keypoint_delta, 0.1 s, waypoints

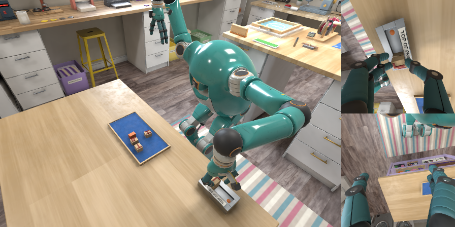R -60 383 1072, 0 100 0, 53 0 -85, 126, tips 0 -75 146, 12 74 147, -12 74 147. L 178 606 346, 10 99 11, -94 13 -32, 28, tips 0 23 145, 12 -27 147, -12 -18 147. Base. Camera 686, 2 66 75, 100 -3 0

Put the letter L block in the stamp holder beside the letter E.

R500500500 L509509480524498507496498501t500494498i500500500m500509497 B500500500
